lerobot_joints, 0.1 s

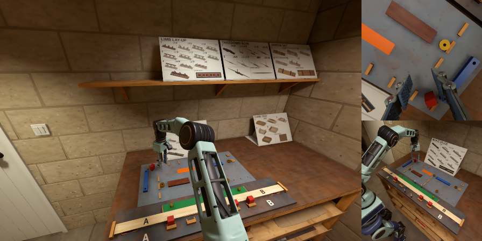R joints 6 53 27 63 -23 70 -28, 654 85 111, -1 0 -100, -75 67 1, 46. Torso joints 418. Base. Camera 10 113 691, 90 -21 -39, -23 -97 0
{"j1.pos": 5.8, "j2.pos": 52.6, "j3.pos": 26.8, "j4.pos": 63.3, "j5.pos": -22.6, "j6.pos": 69.6, "j7.pos": -28.4, "grip.pos": 33, "t1.pos": 417.9, "forward.pos": 0.0, "left.pos": 0.0, "turn_left.pos": 0.0}

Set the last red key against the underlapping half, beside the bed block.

{"j1.pos": 0.0, "j2.pos": 60.1, "j3.pos": 26.9, "j4.pos": 48.3, "j5.pos": -24.2, "j6.pos": 76.1, "j7.pos": -33.0, "grip.pos": 33, "t1.pos": 417.8, "forward.pos": -0.1, "left.pos": 0.0, "turn_left.pos": 0.0}
